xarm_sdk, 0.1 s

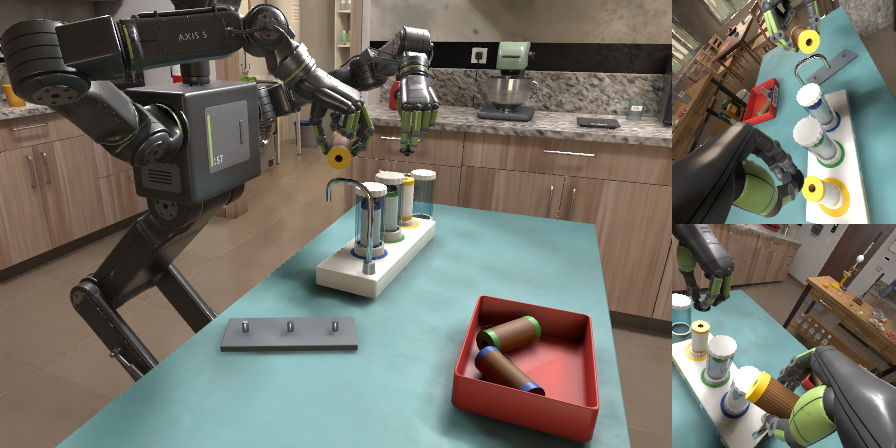R 457 -181 256, 0 20 -98, 93 35 7, 31, tips 16 22 124, 24 68 125, 6 68 125, -10 43 56, -22 41 51. L 504 65 220, -1 -1 -100, -42 91 0, 6, tips 15 -33 124, 23 -54 126, 6 -54 125, -10 -43 56, -22 -42 51. Base. Camera 781 -960 432, -37 86 -35, 92 40 1
right.set_servo_cartesian([457.0, -181.1, 255.7, 176.0, -10.7, 111.4])
right.set_gripper_position(278)
right.move_thumb(15.8, 21.8, 124.0)
right.move_index(23.5, 68.4, 125.3)
right.move_middle(6.0, 67.9, 125.0)
right.move_ring(-9.9, 43.1, 55.6)
right.move_little(-21.7, 41.4, 50.8)
left.set_servo_cartesian([503.6, 64.6, 220.4, -179.9, -0.5, -155.1])
left.set_gripper_position(52)
left.move_thumb(14.5, -33.2, 123.9)
left.move_index(23.2, -54.0, 125.6)
left.move_middle(5.7, -54.1, 125.0)
left.move_ring(-10.2, -42.7, 56.1)
left.move_little(-22.1, -41.6, 50.7)
base.move(0.0, 0.0, 0.0)

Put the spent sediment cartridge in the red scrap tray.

right.set_servo_cartesian([439.6, -228.2, 253.4, 178.5, -4.9, 112.1])
right.set_gripper_position(145)
right.move_thumb(17.5, 37.9, 120.2)
right.move_index(22.5, 60.0, 123.4)
right.move_middle(6.3, 60.7, 122.9)
right.move_ring(-10.0, 43.4, 55.4)
right.move_little(-21.3, 41.4, 50.7)
left.set_servo_cartesian([503.8, 64.8, 220.5, -179.8, -0.5, -155.1])
left.set_gripper_position(0)
left.move_thumb(15.5, -47.8, 119.1)
left.move_index(21.0, -43.9, 121.6)
left.move_middle(6.1, -48.8, 122.3)
left.move_ring(-10.6, -42.1, 56.0)
left.move_little(-21.8, -41.6, 50.6)
base.move(0.1, -0.1, 0.0)
